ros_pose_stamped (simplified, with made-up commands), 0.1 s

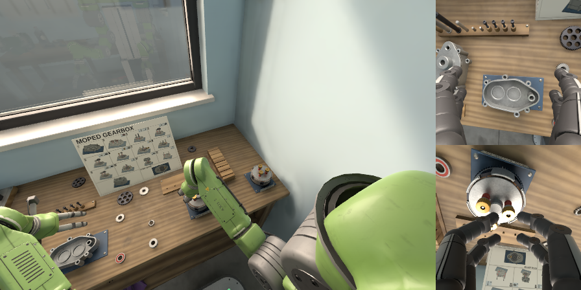R 477 -75 114, 30 9 -95, -31 95 0, 25, tips 18 -21 147, 18 20 147, -18 20 147, -18 -20 146. L 511 393 165, 40 14 -91, 3 -99 -15, 126, tips 18 74 147, 18 -74 147, -18 -74 147, -18 74 147. Base. Camera 105 -32 777, 64 -28 -72, -41 -91 0
right_pose: {position: {x: 0.4775, y: -0.0753, z: 0.1136}, orientation: {x: -0.154, y: 0.975, z: 0.023, w: 0.156}}
right_gripper: {position: 0.0250}
right_thumb: {thumb_x: 0.0184, thumb_y: -0.0206, thumb_z: 0.1472}
right_index: {index_x: 0.0184, index_y: 0.0205, index_z: 0.1471}
right_middle: {middle_x: -0.0184, middle_y: 0.0202, middle_z: 0.1465}
right_ring: {ring_x: -0.0184, ring_y: -0.0200, ring_z: 0.1464}
left_pose: {position: {x: 0.5111, y: 0.3933, z: 0.1652}, orientation: {x: -0.976, y: 0.002, z: -0.203, w: 0.074}}
left_gripper: {position: 0.1261}
left_thumb: {thumb_x: 0.0184, thumb_y: 0.0740, thumb_z: 0.1466}
left_index: {index_x: 0.0184, index_y: -0.0741, index_z: 0.1465}
left_middle: {middle_x: -0.0184, middle_y: -0.0741, middle_z: 0.1465}
left_ring: {ring_x: -0.0184, ring_y: 0.0741, ring_z: 0.1465}
base: {forward: 0.0000, left: 0.0000, turn_left: 0.000}

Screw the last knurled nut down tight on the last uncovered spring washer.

right_pose: {position: {x: 0.4735, y: -0.0683, z: 0.1139}, orientation: {x: -0.398, y: 0.904, z: 0.062, w: 0.145}}
right_thumb: {thumb_x: 0.0184, thumb_y: -0.0204, thumb_z: 0.1471}
right_index: {index_x: 0.0184, index_y: 0.0206, index_z: 0.1470}
right_middle: {middle_x: -0.0184, middle_y: 0.0199, middle_z: 0.1464}
right_ring: {ring_x: -0.0184, ring_y: -0.0203, ring_z: 0.1464}
left_pose: {position: {x: 0.5113, y: 0.3936, z: 0.1651}, orientation: {x: -0.976, y: 0.002, z: -0.202, w: 0.075}}
base: {forward: -0.0001, left: 0.0000, turn_left: 0.000}
